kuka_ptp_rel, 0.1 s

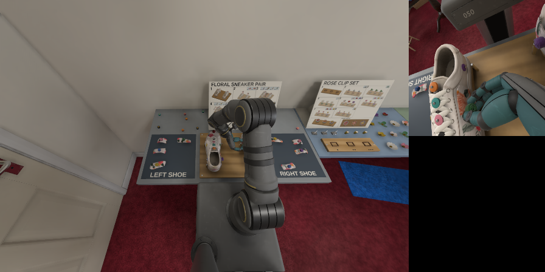R joints -5 44 11 104 -41 75 -85, 389 -55 891, 14 -92 -38, -73 16 -67, 10, tips 13 28 104, 20 51 105, 5 51 105. Torso joints 576. Base. Head 0 56. Camera 10 160 1536, 56 0 -83, 0 -100 0

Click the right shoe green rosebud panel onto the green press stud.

PTP_REL {A1 0.18, A2 -0.01, A3 -0.12, A4 0.08, A5 -0.12, A6 -0.18, A7 -0.14}
GRIP(0.0)
